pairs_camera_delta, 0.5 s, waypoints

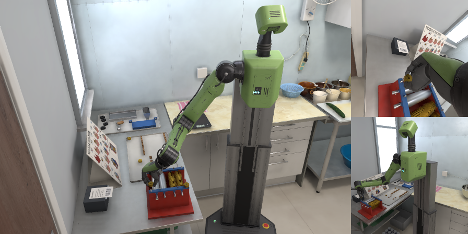R -117 318 1370, 4 87 50, -87 -22 44, 17, tips 15 30 124, 24 62 126, 6 62 126, -10 42 56. Base. Camera 1973, -3 -87 -49

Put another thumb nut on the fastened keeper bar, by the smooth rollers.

position x=-3 y=+13 z=+6 rotation rx=+0.3 ry=-1.1 rz=-1.7 grip=-14 thumb thumb_x=+1 thumb_y=+11 thumb_z=-3 index index_x=-1 index_y=-6 index_z=-2 middle middle_x=+0 middle_y=-6 middle_z=-2 ring ring_x=+0 ring_y=+0 ring_z=+1 | base forward=+0 left=+0 turn_left=+0.0
